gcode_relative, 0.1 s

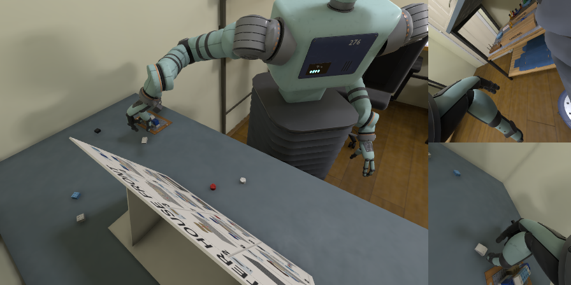R 117 -612 848, 0 -1 -100, -15 -99 1, 15, tips 13 20 104, 13 59 105, 6 37 62. L 174 250 571, -1 0 -100, -100 0 1, 81, tips 13 10 103, 18 -89 104, 3 -90 105. Base. Camera 692 -418 1286, -73 6 -68, 12 99 -4

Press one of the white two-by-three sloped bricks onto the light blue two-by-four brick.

T1 G91 G1 X0.1 Y0.1 Z-2.6
